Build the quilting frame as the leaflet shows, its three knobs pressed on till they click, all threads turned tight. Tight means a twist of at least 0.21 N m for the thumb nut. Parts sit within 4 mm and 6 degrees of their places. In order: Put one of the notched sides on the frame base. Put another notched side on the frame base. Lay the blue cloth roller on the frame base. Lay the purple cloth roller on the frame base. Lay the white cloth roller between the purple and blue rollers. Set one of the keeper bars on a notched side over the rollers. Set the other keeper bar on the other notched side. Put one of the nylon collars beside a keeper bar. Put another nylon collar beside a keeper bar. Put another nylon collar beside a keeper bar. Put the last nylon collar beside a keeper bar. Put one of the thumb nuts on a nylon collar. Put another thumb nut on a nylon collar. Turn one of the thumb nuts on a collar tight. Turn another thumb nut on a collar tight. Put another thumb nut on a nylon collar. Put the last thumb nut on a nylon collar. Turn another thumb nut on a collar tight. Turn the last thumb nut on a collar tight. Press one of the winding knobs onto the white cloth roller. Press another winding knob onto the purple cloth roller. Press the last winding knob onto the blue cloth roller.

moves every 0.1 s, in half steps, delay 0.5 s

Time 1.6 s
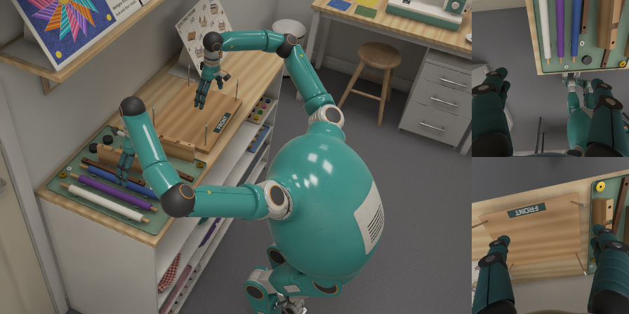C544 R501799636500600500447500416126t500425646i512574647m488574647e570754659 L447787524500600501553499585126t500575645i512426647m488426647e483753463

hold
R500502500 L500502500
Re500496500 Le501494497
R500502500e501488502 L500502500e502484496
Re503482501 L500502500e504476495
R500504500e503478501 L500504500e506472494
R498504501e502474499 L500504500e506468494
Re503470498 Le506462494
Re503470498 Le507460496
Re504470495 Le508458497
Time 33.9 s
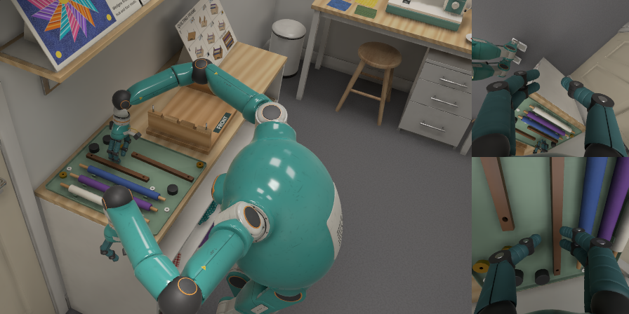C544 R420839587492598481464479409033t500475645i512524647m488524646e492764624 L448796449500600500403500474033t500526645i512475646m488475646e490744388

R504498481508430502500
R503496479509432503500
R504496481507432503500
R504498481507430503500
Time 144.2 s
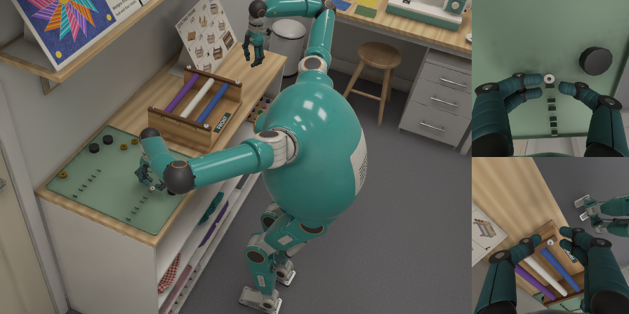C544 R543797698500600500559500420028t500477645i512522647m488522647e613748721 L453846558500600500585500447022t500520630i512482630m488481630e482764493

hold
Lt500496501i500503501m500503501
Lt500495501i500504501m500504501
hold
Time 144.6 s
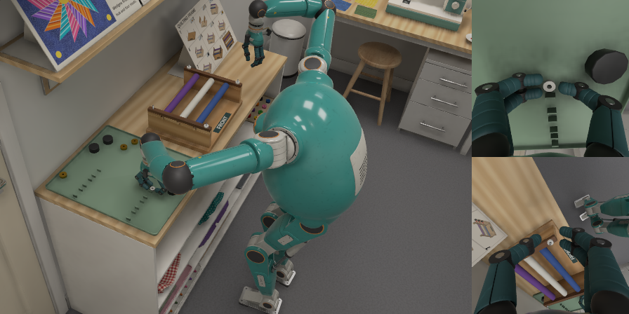C544 R543797698500600500559500420028t500477645i512522647m488522647e613748721 L453850558500600500585500447021t500520629i512482630m488481630e482765494

Lt500497500i500505500m500505500
Lt500497500i500505500m500505500
hold
Lt500502501i500504501m500499501
Lt500501500i500500501m500500501
Lt500499499i500501499m500501499
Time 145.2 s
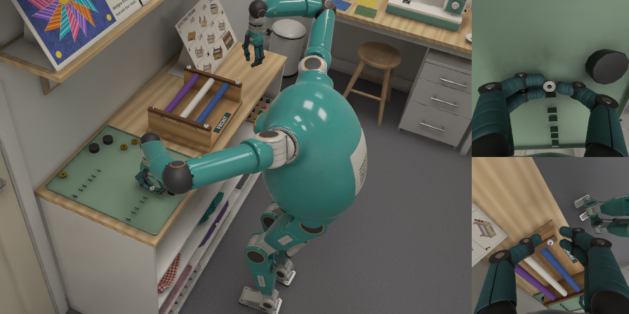C544 R543798698500600500559500420028t500477645i512522647m488522647e613748721 L453850558499600500585501447013t500515629i512485630m488485630e481765494

Lt500497499m500502499
Li500502499
L503498498m500502500
L502490499
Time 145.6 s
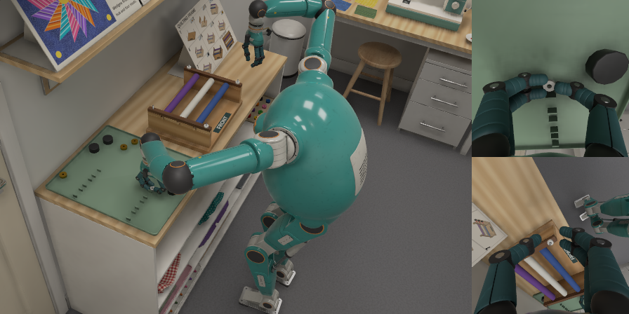C544 R543797698500600500559500420028t500477645i512522647m488522647e613748721 L453850558499600500585501447009t500515629i512489630m488488630e481765494

L500480500m500503499
L500478500
L500486500t500499500i500501500m500502499
hold
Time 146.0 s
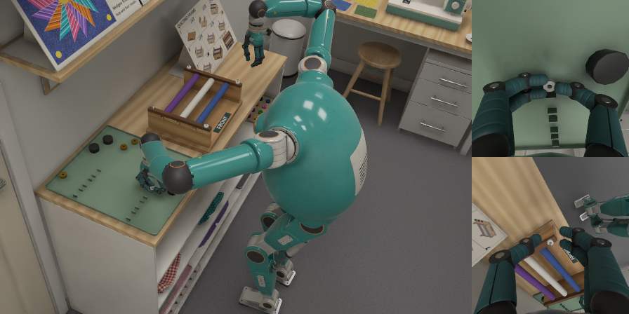C544 R543797698500600500559500420028t500477645i512522647m488522647e613748721 L453850558499600500585501447009t500514629i512489630m488488630e482765494

hold
hold
L498488523
L496476548500498500500
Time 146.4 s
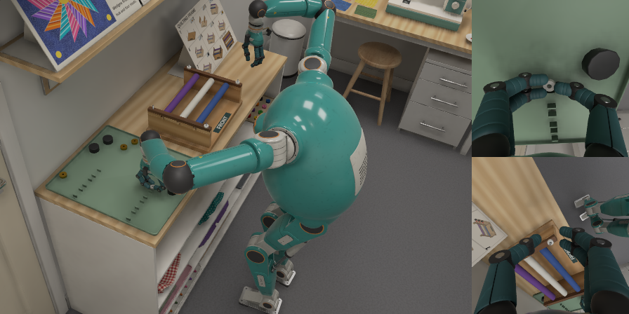C544 R543797698500600500559500420028t500477645i512522647m488522647e613748721 L453846558500600500585500447008t500514629i512489630m488488631e482763493

L495466571500496500500
L493460587500496500500
L492456592500496500500
L493456591500494500500e471492579
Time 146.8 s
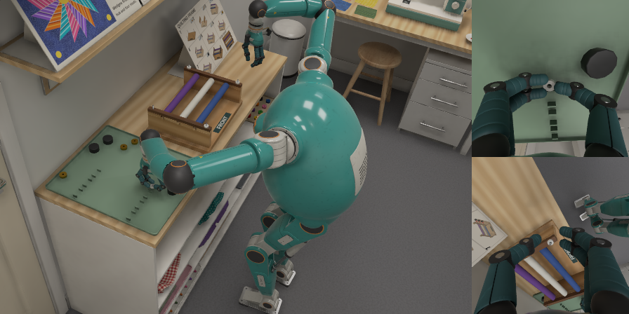C544 R543797698500600500559500420028t500477645i512522647m488522647e613748721 L453846558500600500585500447008t500514629i512489631m488488631e481763495

L493454594500494500500e477484580
L492456592500494500500
L492456592501496502500
L492456592501496502500
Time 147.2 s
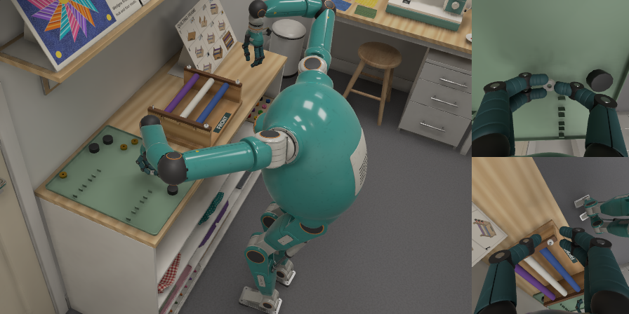C544 R543797698500600500559500420028t500477645i512522647m488522647e613748721 L452838574500600500586500449008t500514629i512489631m488488631e475763507

L492456592499494503500
L493456594
L493454594500496500500
L493456591500494500500i500502499m500503499
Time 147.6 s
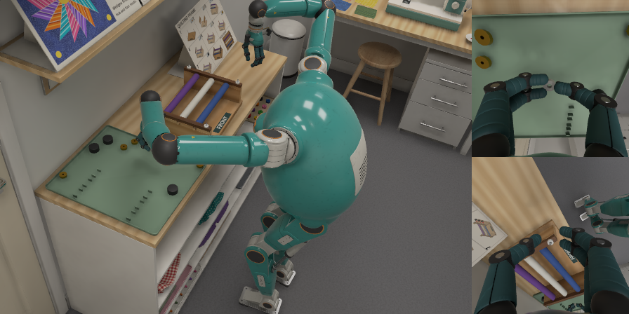C544 R543797698500600500559500420028t500477645i512522647m488522647e613747721 L450828594500600500588500453008t500514629i512489631m488488631e470761525

L492456589501494502500
L493460587501496502500
L494482567501496502500
L496506541t500498499i500502499
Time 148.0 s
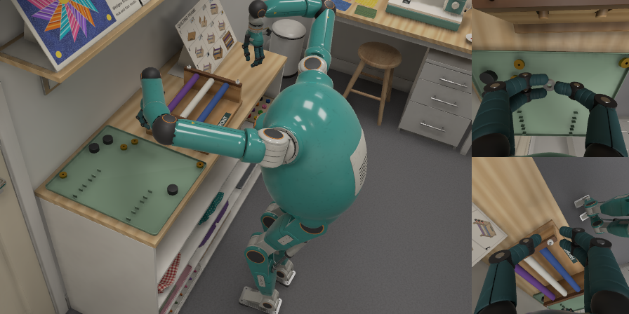C544 R543797698500600500559500420028t500477645i512522647m488522647e613747721 L448818615500600500590500456008t500514629i512489631m488488631e470758546

L497512517m500503498
hold
hold
L500500500
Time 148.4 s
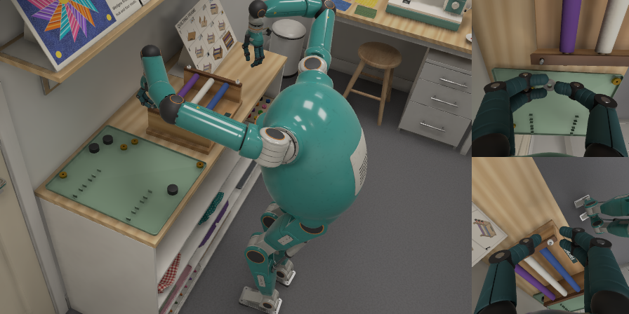C544 R543797698500600500559500420028t500477645i512522647m488522647e613747721 L447809634500600500591500459008t500514629i512489630m488488631e475757566

L500502500
L500512500
L501524497
L502524499
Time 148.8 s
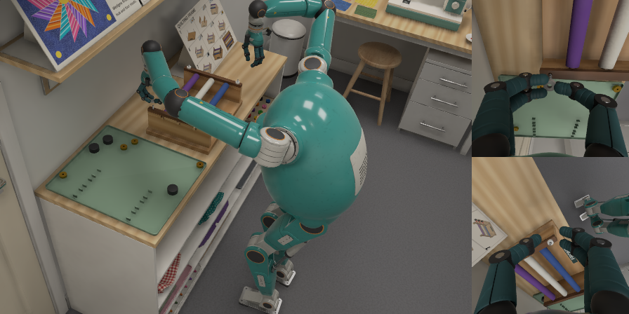C544 R543797698500600500559500420028t500477645i512522647m488522647e613747721 L446811637499600500592501460008t500514629i512489630m488488631e476757568

L500518500
L500518500
L500518500
L500518500
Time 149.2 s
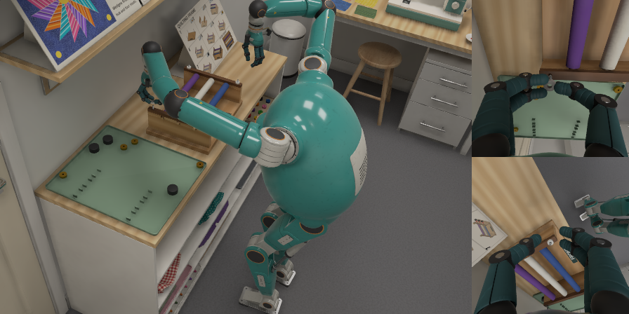C544 R543797698500600500559500420028t500477645i512522647m488522647e613747721 L446814637499600500592501460008t500514629i512489630m488488631e476759568

L500516500
hold
L500502500
hold
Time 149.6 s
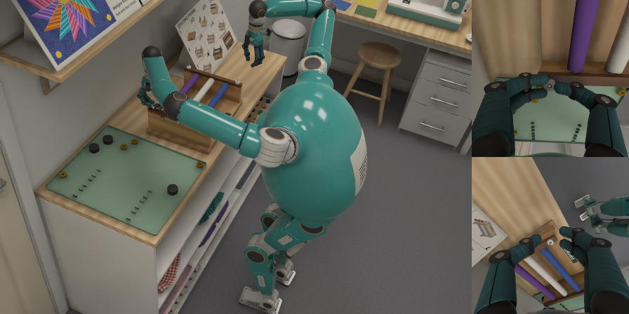C544 R543797698500600500559500420028t500477645i512522647m488522647e613747721 L446818637499600500592501460008t500514629i512489630m488488631e475761568

hold
Lt500499500i500501499m500502499
L500498500t500499500i500501500m500501500
Lt500502500i500498500m500498500
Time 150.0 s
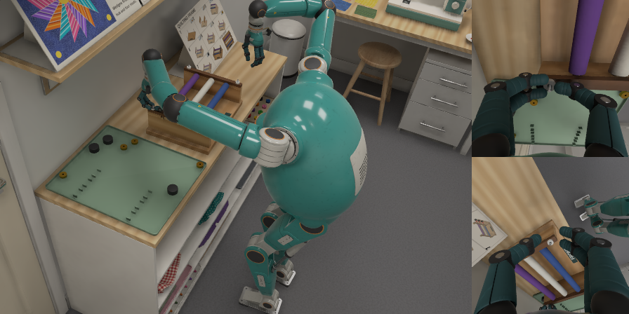C544 R543797698500600500559500420028t500477645i512522647m488522647e613747721 L446820637499600500592501460008t500514629i512489630m488488631e475762568

L500496500t500503500i500497500m500497500
Lt500505500i500495500m500495500
L500494500t500503500i500494500
L500482500m500497500
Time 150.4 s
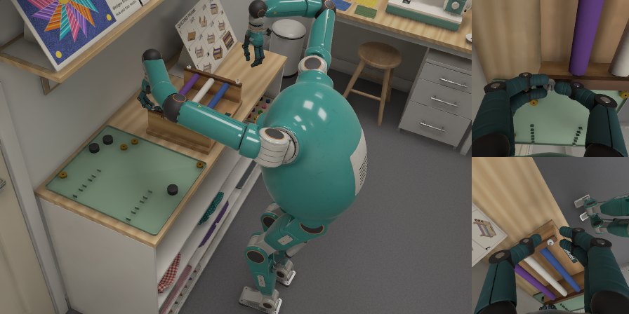C544 R543797698500600500559500420028t500477645i512522647m488522647e613747721 L446820637499600500592501460008t500514629i512489630m488488631e475762568

L500470500
L500468500
L500476500
L498486501
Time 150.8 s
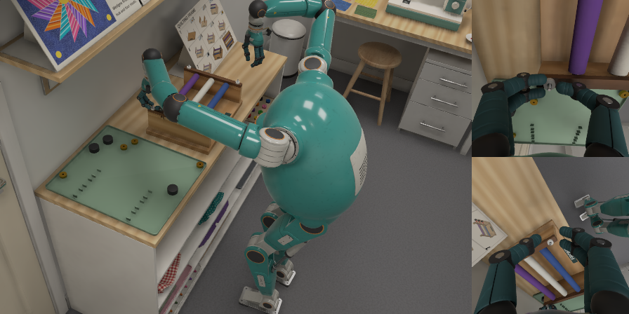C544 R543797698500600500559500420028t500477645i512522647m488522647e613747721 L446819637499600500592501460016t500518629i512485631m488484631e475761568

hold
hold
hold
Lt500502502i500498502m500498502
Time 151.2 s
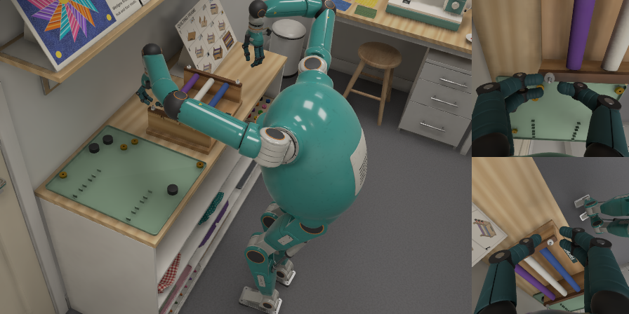C544 R543797698500600500559500420028t500477645i512522647m488522647e613747721 L446813637499600500592501460019t500518629i512482631m488483631e476758568

Lt500514512i500486511m500486511
Lt500534518i500466517m500465517
Lt500545515i500456515m500455514
Lt500540506i500461506m500460506
Lt500527499
Lt500514497i500486498m500486498
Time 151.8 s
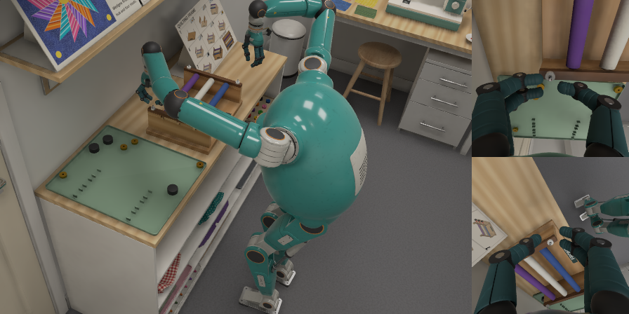C544 R543797698500600500559500420028t500477645i512522647m488522647e613747721 L446812637499600500592501460025t500522633i512479634m488480634e476758568

hold
Li500495499
R486502497500498500500t500497500i500503500m500503500 L503500491500492500500t500492500i500510500m500508500
R458504492500494500500 L506496477500476500500t500487500i500512500m500511500
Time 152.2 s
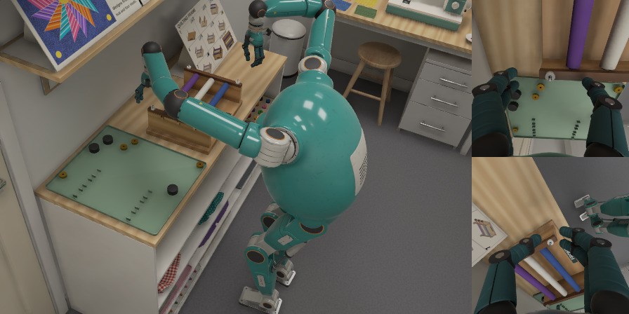C544 R543797698500600500559500420028t500477645i512522647m488522647e613747721 L446812637499600500592501460118t500569647i512434648m488433648e476758568

R431508486500490500500 L509494460500456500500t500487500i500511500m500511500e486482454
R410510481500488500500 L513492448499442498500t500491499i500510499m500510499
R397512480502486499500 L518490440499434498500t500494499i500511499m500510499
R395512479502486499500 L518490437500430500500t500495500i500511500m500510500
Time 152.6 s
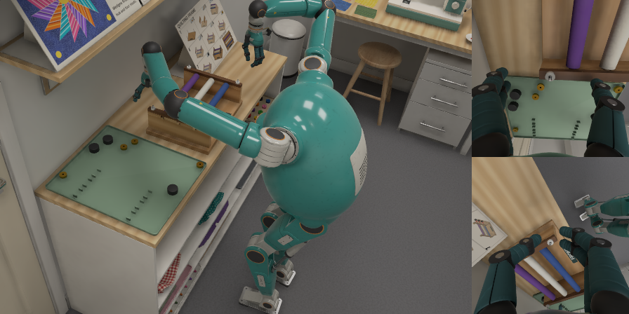C544 R542798698500600500560500420028t500477645i512522647m488523647e612748721 L447812636499600500593501462126t500573646i512428647m488428647e475758567

R396512478501486502500 L517490436500430500500t500494500i500512500m500511500
R396512478501486502500 L519488435501430497500t500493500i500513500m500512500
R396512478501486502500 L518490437501430497500t500492500i500512500m500512500
R395512479501484502500e405508465 L517490438500430500500t500492500i500512500m500512500e505476436
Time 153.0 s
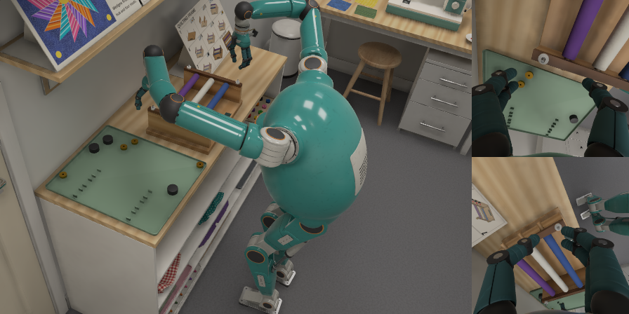C544 R524800694501600500567499425033t500474645i512525647m488525647e591751723 L450810626499600500600501501098t500559645i512444647m488443647e472754555

R395512479501484502500 L518490437499432498500t500492500i500512500m500512500
R395510479499486503500 L518488437499432498500t500492500i500512500m500512500
R396510478499486503500 L518488437499430498500t500491500i500510500m500512500
R397512480501486502500 L517490438500430500500t500489500i500505500m500505500
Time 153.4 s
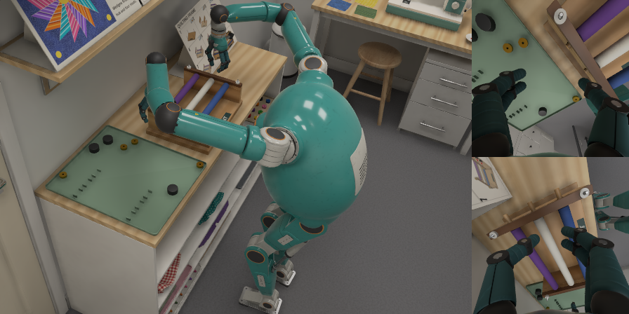C544 R501802689501600500574499433033t500474645i512525647m488525647e567756719 L454808612499600500586500552077t500551645i512458647m488456647e471751539

R408510482501488502500 L517490438500430500500t500488500i500504500m500505500
R429506487501490502500 L518490437499432498500t500488500m500503500
R454504492 L518488437499430498500t500499500i500503500m500504500e524482443
R480502499501496502500 L518488437499430498500t500497499i500505499m500506499
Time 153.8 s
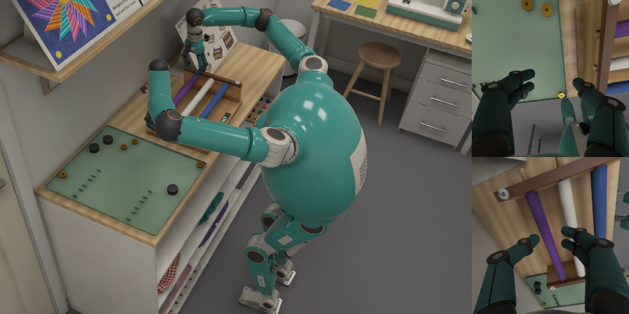C544 R478805684501600499581499441033t500474645i512525647m488525647e547758708 L458806598500600500549500587055t500542645i512471647m488470647e474747525

R496500501 L518488437500430500500t500499500i500501500m500501500
L518490437497432499500t500494499i500502499m500502499
L517490438497432499500t500498500i500498500m500498500
L517490438500430500500t500499500i500499500m500500499
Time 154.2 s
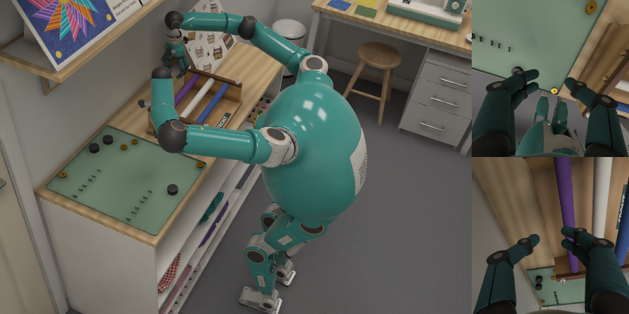C544 R462807681501600500585499447033t500474645i512525647m488525647e534759695 L461804585500600500499500600038t500530646i512475647m488475647e478744512

L518490437500430500500t500499501i500498501m500498501
L518488437500432500500
L518488437499432498500
L517490438499430498500
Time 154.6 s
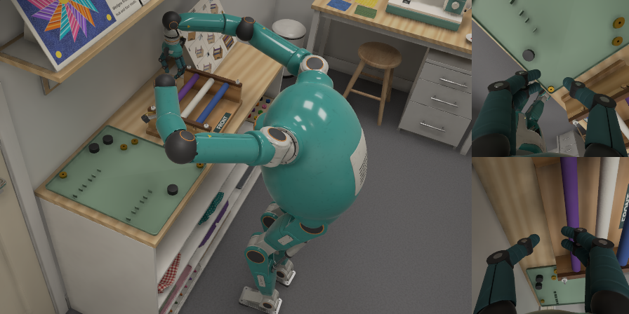C544 R462807681501600500586500449033t500474645i512525647m488525647e533759694 L466801571500600499449500586033t500527645i512477646m488477646e485742499

L517490438500430500500
L517490438498432501500
L515492447497442499500
L511492459499456498500
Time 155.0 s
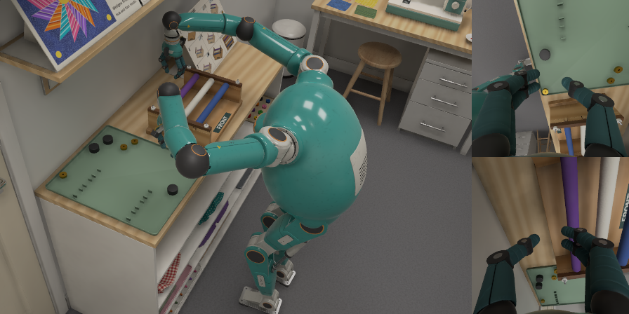C544 R462807681500600500586500448033t500474645i512525647m488525647e534759694 L470799557500600500413500549034t500527646i512475647m488475647e494743487

L508496476500472500500
L503498491500488500500
hold
hold
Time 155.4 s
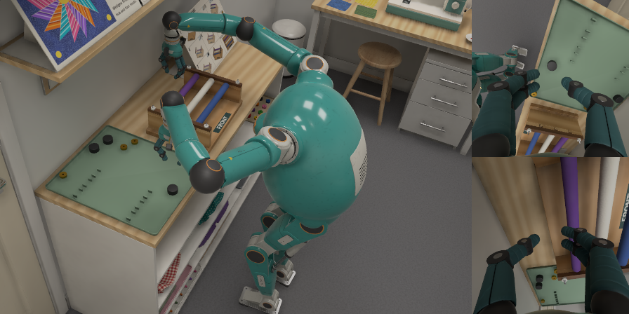C544 R462807681500600500586500448033t500474645i512525647m488525647e534759694 L473797544500600500400500502034t500526646i512475647m488475647e503745477

hold
B500501501
B500505503
B501511506
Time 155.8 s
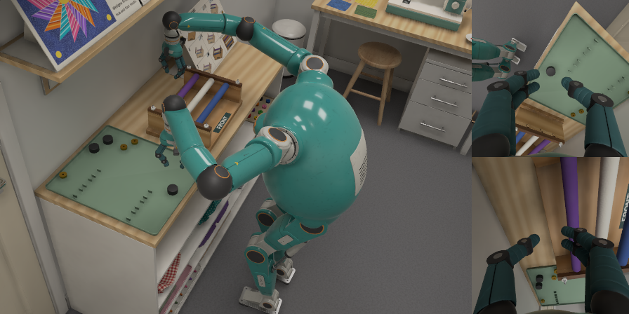C544 R462807681500600500586500448033t500474645i512525647m488525647e534759695 L474796541500600500401500489034t500526646i512475647m488475647e506746474

L498502497 B502517508
B502523511
B502527514
B503530516
B503533517
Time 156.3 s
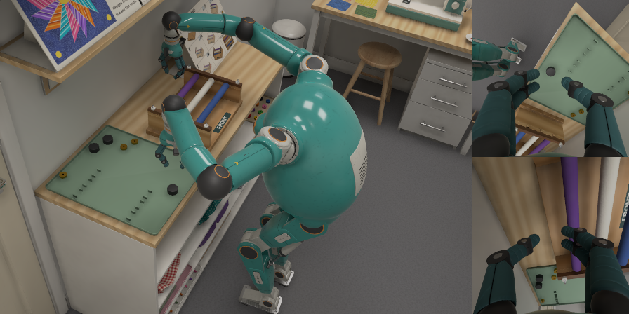C544 R461807680500600500586500449033t500474645i512525647m488525647e532759692 L474796540500600500401500488034t500526646i512475647m488475647e506746472

B503535517
B503536518
B503535518
B503534517
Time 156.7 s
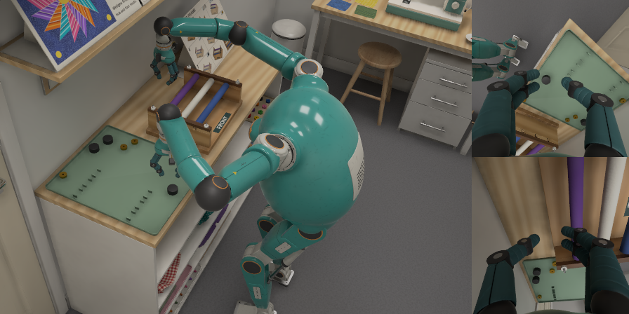C544 R452807665500600500588500452033t500474645i512525647m488525647e522759680 L471796526500600500401500485034t500526646i512475647m488475647e505746458

B502532516
B502529515
B502525513
B502520510
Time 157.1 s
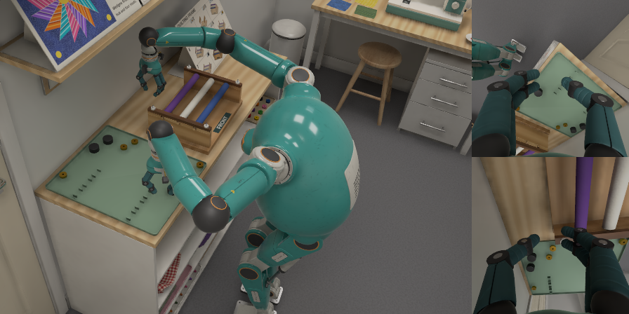C544 R441807644500600500590500457033t500474645i512525647m488525647e510759662 L467796506500600500402500480034t500526646i512475647m488475647e505746440

B502515507
B501509505
hold
hold
